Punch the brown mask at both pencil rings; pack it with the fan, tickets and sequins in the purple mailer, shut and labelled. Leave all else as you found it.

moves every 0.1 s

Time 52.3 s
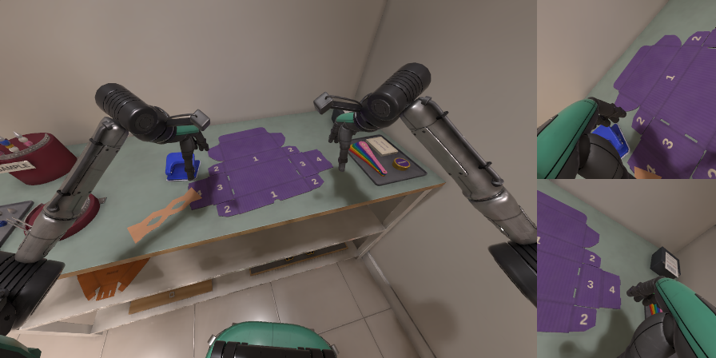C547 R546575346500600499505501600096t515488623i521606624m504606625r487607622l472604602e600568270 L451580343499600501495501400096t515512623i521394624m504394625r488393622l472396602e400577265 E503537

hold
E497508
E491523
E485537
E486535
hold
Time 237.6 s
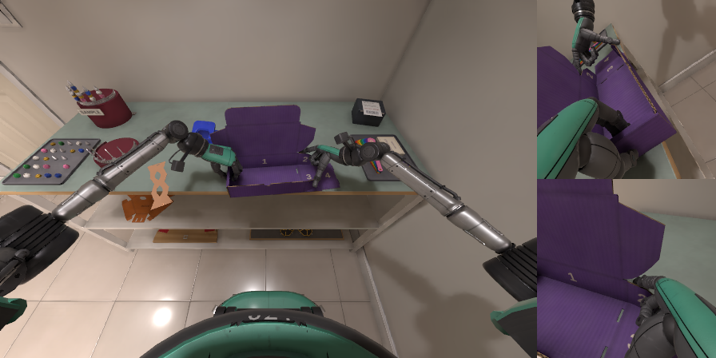C552 R534618356440579485484507598096t514470614i522626614m506543575r490540566l478540558e605576263 L466622348506600503401506492005t515463623i523443624m506443623r490456555l478459550e403572274 E500546

Rt501498498 L498519499
Lt501490497
Rt501500500
Rt499500500i501500500 Li500501499
hold
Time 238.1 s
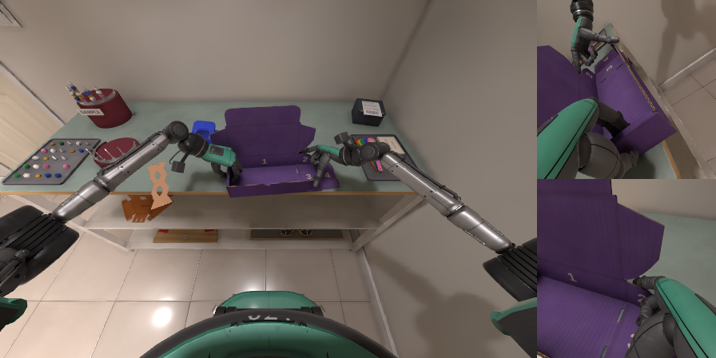C552 R534618356440579485484507598096t515467612i522626614m506543575r490540566l478540558e605576263 L466622349506600504400506492006t516464623i523443624m506443623r490456554l478459550e403572274 E500546

L499510499497500500500t501491497
Rt499500500 L500503500499500500500
R500500500500501500500t498500500i500501499 L501501502499501500500
R501500496500503500500 L502501504499503499500
R502500492500506501500t498501501 L502502507499505499500t500491497i499503499m500503499
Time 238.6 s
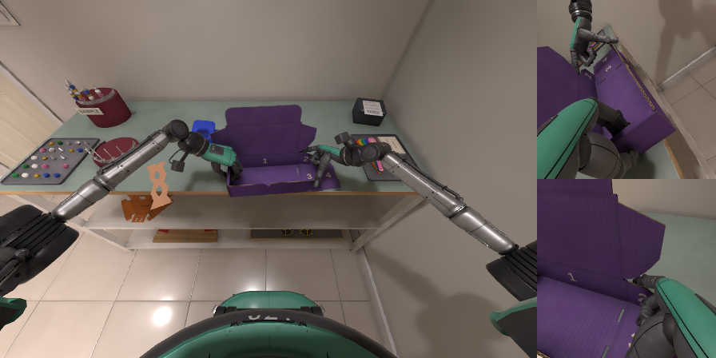C552 R535618355440579486486507599096t513467612i523626613m506543575r490540566l478540558e606576261 L467622348505600504400506494006t516463623i523442624m506442624r490456555l478459551e404572274 E500546

R502500492500506501500 L501502508499506500500
R501500496500504500500
Rt501500500 L500502502
Ri500501500
Rt500499500 L500500500500500500500
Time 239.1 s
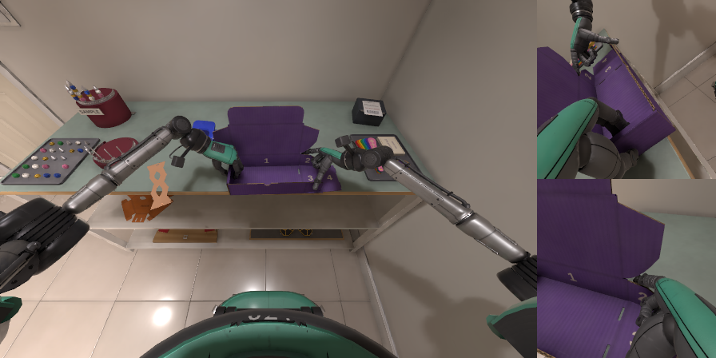C552 R535618353439579489492507599096t513469614i523628612m506543575r490540566l478540558e608575258 L467622350506600503400506500006t516463623i523442624m507442624r490456555l478459551e407572276 E500546

Rt499500500
R500500500 Li500504499
Rt499498499
Rt500499499
Rt500498499i501500500
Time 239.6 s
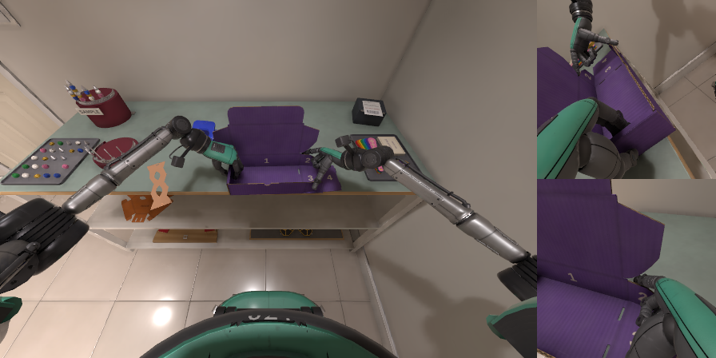C552 R535618353439579489492507599096t513472616i523628612m506543575r490540566l478540558e608575258 L467622350505600503400505500006t516463623i523442624m507442624r490456555l478459551e406572276 E500546

Ri501501499
R500500500500501500500t501498499 L500501502500501500500
R500499499500502500500t501498498 L500502504499502499500
R501499495500505500500t501497498 L500502507499505499500
R502500495501505500500t499498499 L501502507500505500500
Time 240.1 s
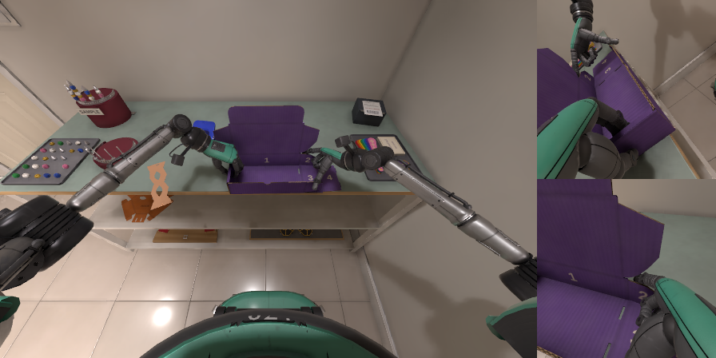C552 R535618352439579492496507600096t514469614i524629611m506543575r490540566l478540558e608575257 L467622352506600503400506503006t516463623i523442624m507443624r490456555l478459551e409571278 E500546

R501501497t498499499
Rt498500500
hold
R500500500 L500500500500500500500
hold
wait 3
